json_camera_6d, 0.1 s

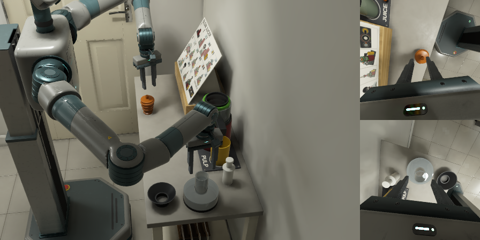R 83 179 1468, -1 77 63, -96 17 -22, 78. L -151 -171 1902, 1 78 63, -86 33 -40, 42. Base. Camera 1242, 0 -78 -63
{"right": {"position": [0.083, 0.179, 1.468], "rotation": [0.273, 0.609, -0.745, -0.962, 0.169, -0.215], "gripper": 0.078}, "left": {"position": [-0.151, -0.171, 1.902], "rotation": [0.515, 0.537, -0.668, -0.857, 0.327, -0.398], "gripper": 0.042}, "base": [0.000, 0.000, 0.000]}

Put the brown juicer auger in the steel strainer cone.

{"right": {"position": [0.083, 0.179, 1.468], "rotation": [0.273, 0.609, -0.744, -0.962, 0.169, -0.215], "gripper": 0.078}, "left": {"position": [-0.168, -0.162, 1.925], "rotation": [0.512, 0.546, -0.664, -0.859, 0.320, -0.399], "gripper": 0.042}, "base": [0.000, 0.000, 0.000]}
